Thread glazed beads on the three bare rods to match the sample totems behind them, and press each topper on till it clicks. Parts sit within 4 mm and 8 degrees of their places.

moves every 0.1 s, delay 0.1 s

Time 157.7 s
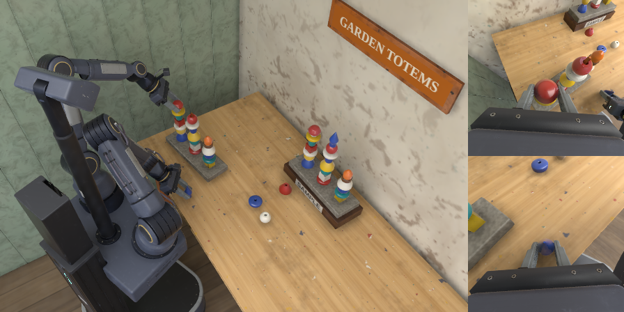C550 R455854498563578492487500401031e399738473 L443803572563578500500500400046e355719526

hold
L502498498
L501499498
hold
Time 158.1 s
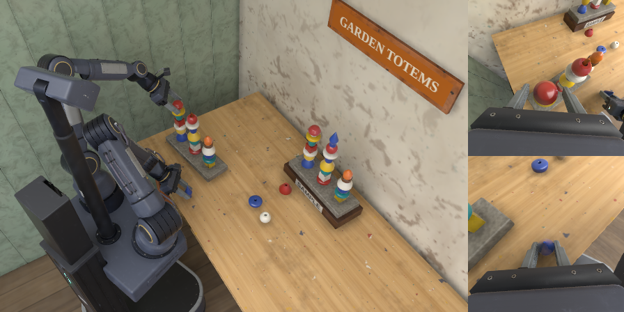C550 R455854498563578492487500401031e399738474 L444803571563578500500500400068e355719526

hold
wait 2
R500494500 L494494499
R500485502500498500500 L487489499500500499500
R501472507500495500500 L476482499500498499500
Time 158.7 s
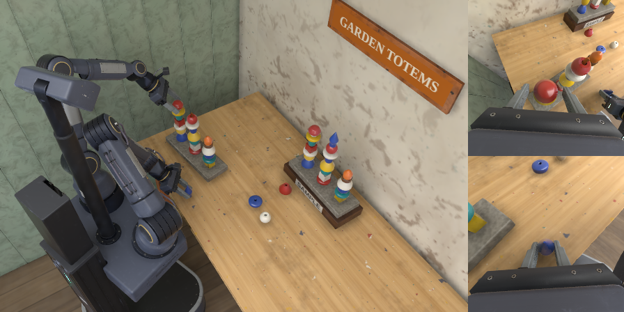C550 R455852498562578492487500401031e399738473 L442802571563578500500500400068e355719525

R502460513500493500500e521472475 L466477498500496499500
R502454520501490500500e526470472 L461477498501491498500
R502452526501488500500 L459481499500487498500
R501452530500485500500 L463485502500484499500
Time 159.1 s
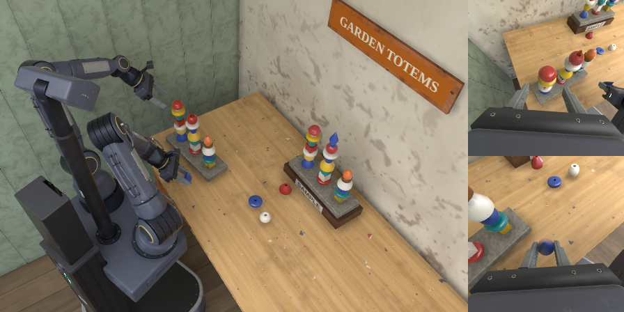C550 R456836505562578500500500400031e407727463 L428793571565576507510500400068e344717515

R501452533500483499500 L467489505500482500500
R501452534500482499500 L474495505500481501500
R500453533500481500500 L481500505500483501500
R499453534500481500500 L490503506500487501500
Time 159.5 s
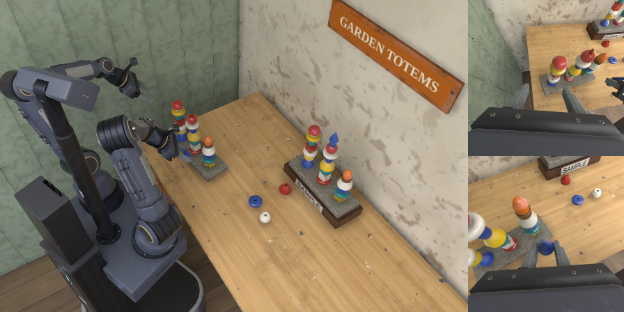C550 R456816519561578515524500403031e418719453 L415790573561576522534500406068e335717503

R499454534501481499500 L496504505500492501500
R500454535501482499500 L499502503500496501500
R501454535501482500500
R503456535501485500500
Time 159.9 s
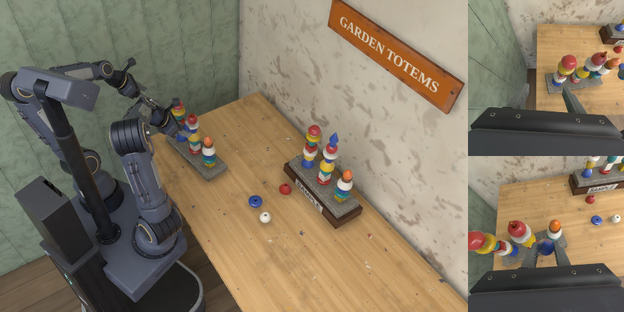C550 R455797534555578530549500413031e428715447 L413791576558576529544500410068e334717502

R504461534501487499500
R506471532500490499500
R507481528500494500500
R507491522500497501500
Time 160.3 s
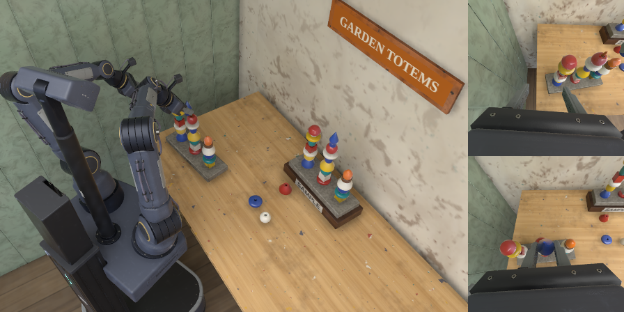C550 R457783548549578539563499422031e435714449 L413791576558577529544500410068e334717502

R505498514
R503500506501499500500
hold
hold
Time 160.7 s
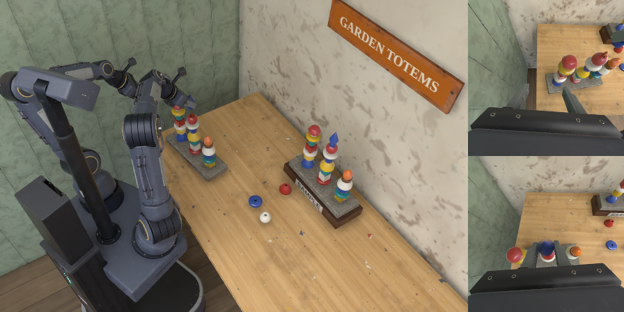C550 R459782553548578540564500423031e435716454 L413791576558577529544500410068e334717502

hold
R500505499
R499511499
R499516498
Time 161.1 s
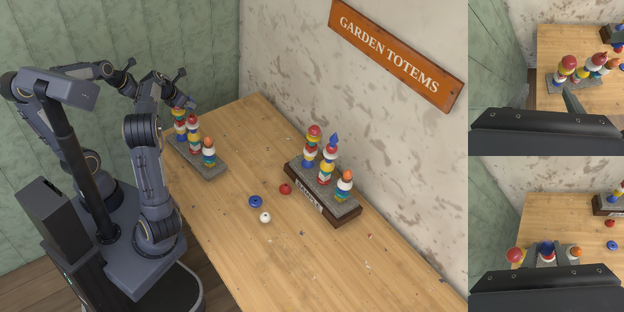C550 R459783553548578540564500423031e435716454 L413791576558577529544500410068e334717502

R499517498
R500515498
R500511498
R500509498
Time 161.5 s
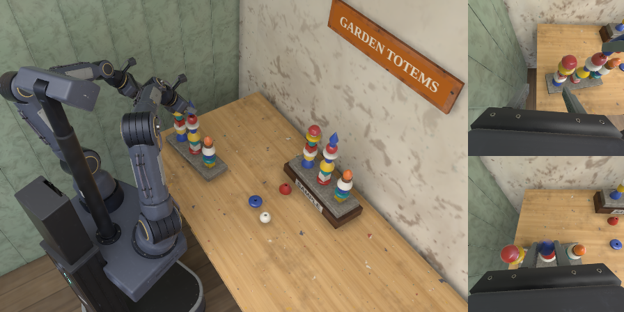C550 R459790553548578540564500423031e434717456 L413791576558577529544500410068e334717502

R500509498
R500510499
R500509499
R500508499
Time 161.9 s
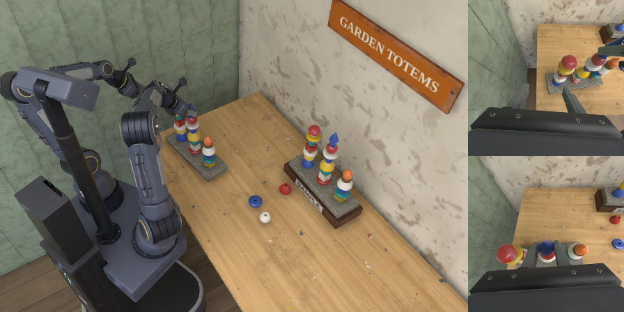C550 R459793553548577541564500423031e433717457 L413791576558577529544500410068e334717502

R500509499
R500509499
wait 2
R499503499
R499498499
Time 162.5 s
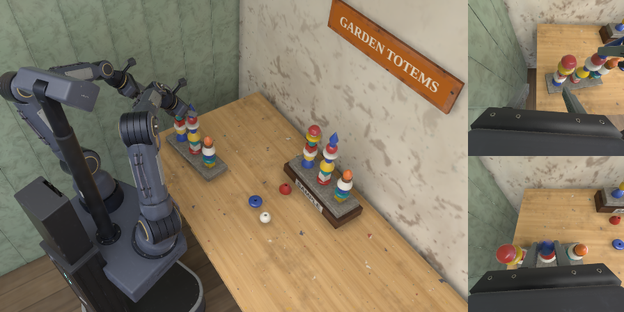C550 R459793553549577541564500423031e433717457 L413791575558577529544500410068e334717502

R499497499
R499496499
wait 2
R499497499500500500522
R499498499
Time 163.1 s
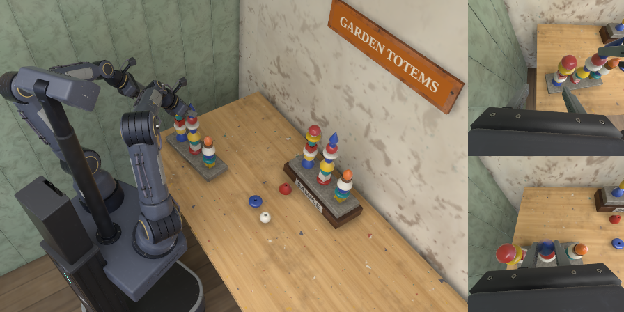C550 R459793553548578540564500423031e433717457 L413791576558577529544500410068e334717502

hold
hold
hold
hold
hold
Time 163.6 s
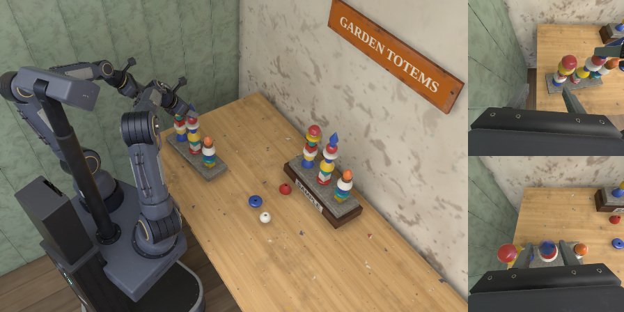C550 R459793553548578540564500423053e433717457 L413791576558577529544500410068e334717502

hold
R497499495
R492497492
R485493485
R478490479
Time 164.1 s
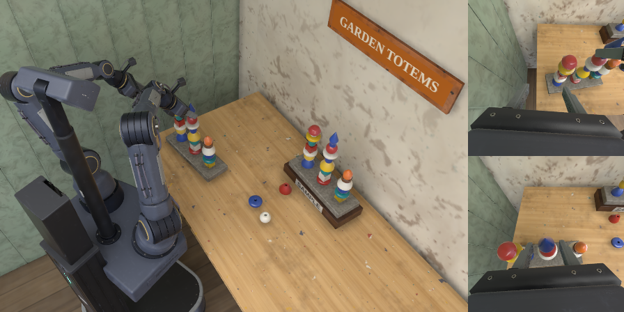C550 R457793552548578540564500423053e433717456 L413791576558577529544500410068e334717502

R471488474
R469488473
R472489475
R477491479
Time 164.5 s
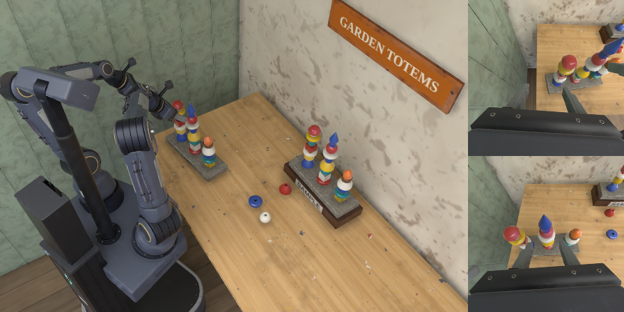C550 R446788543548578540564500423053e431714447 L413791576558577529544500410068e334717502

R484494485
R491496491
R496498495
hold
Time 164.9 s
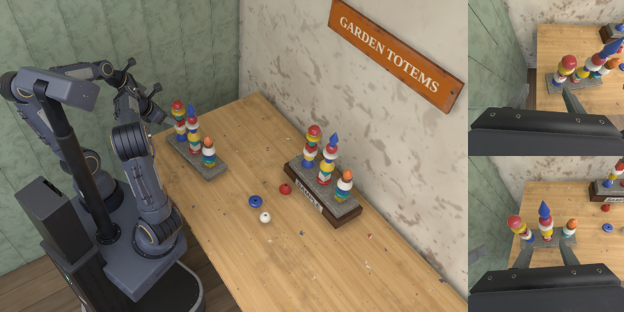C550 R439786537548578540564500423053e430713442 L413791576558577529544500410068e334717502

hold
hold
hold
hold
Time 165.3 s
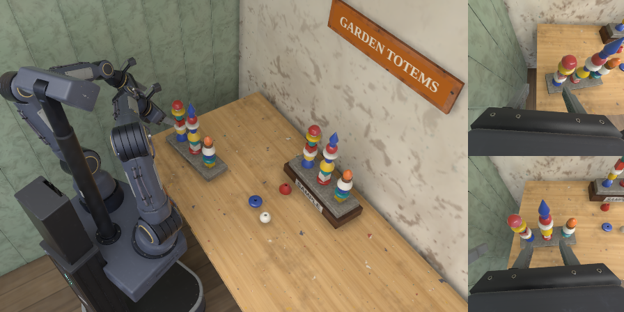C550 R439786536548578540564500423053e430713442 L413791576558577529544500410068e334717502

hold
hold
hold
hold
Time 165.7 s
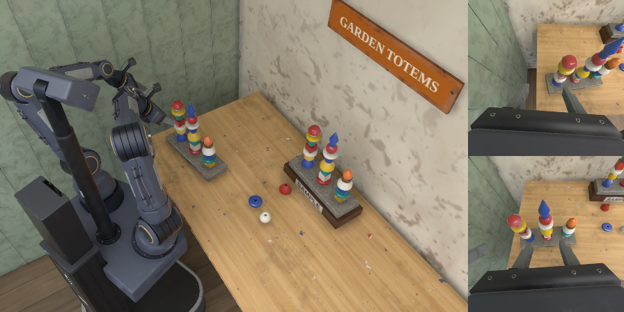C550 R439786536548578540564500423053e430713442 L413791576558577529544500410068e334717502

done
